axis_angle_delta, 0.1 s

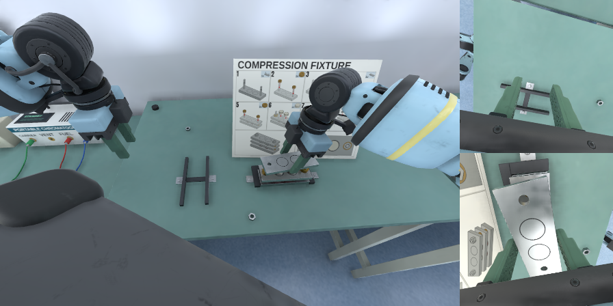R 528 7 92, -9 13 -99, -81 -59 0, 56. L 341 370 170, 1 0 -100, 88 48 0, 41. Base. Head 25 50. Camera 190 32 472, 59 27 -76, 42 -91 0

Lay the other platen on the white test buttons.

right position: 0.0 0.0 0.1; rotation: 0.00 0.00 -1.00 6.5; gripper: 4.6
left position: 0.0 0.0 0.0
base: 0.0 0.0 0.0
head: -0.1 0.0
